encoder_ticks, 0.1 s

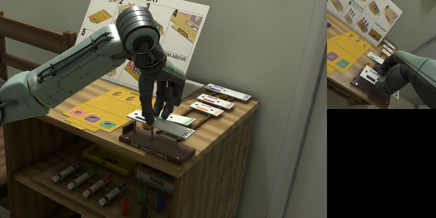R joints 41 15 112 31 -102 -42, 527 -239 82, 1 0 -100, 97 25 1, 25, tips 20 35 148, 30 78 149, 8 81 149, -14 51 68. Torso joints 585. Camera -122 -898 537, 65 63 -43, 73 -68 9
2515,2221,3317,2399,892,1566,25,20,35,148,30,78,149,8,81,149,-14,51,68,585

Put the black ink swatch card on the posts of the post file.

2515,2217,3313,2395,900,1560,10,21,40,147,30,76,149,8,77,148,-14,51,68,585
